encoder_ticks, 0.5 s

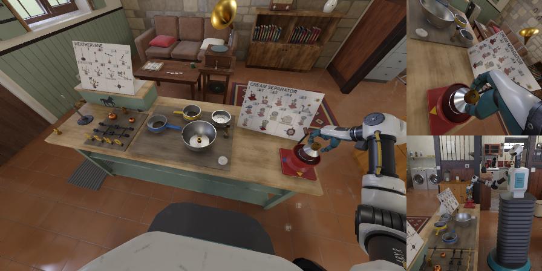R joints 32 43 76 66 -86 -48, 516 -457 194, -1 0 -100, 75 66 -1, 39, tips 16 20 125, 24 74 126, 6 73 126, -10 41 65, -21 40 59. Torso joints 397. Base. Camera 72 7 732, 61 11 -79, 17 -99 -1
2409,2536,2911,2802,1068,1506,39,16,20,125,24,74,126,6,73,126,-10,41,65,-21,40,59,397,0,0,2048

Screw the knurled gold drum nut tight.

2603,2470,2646,2760,876,1123,39,15,19,125,24,74,126,6,73,126,-10,40,66,-21,40,59,397,0,0,2048
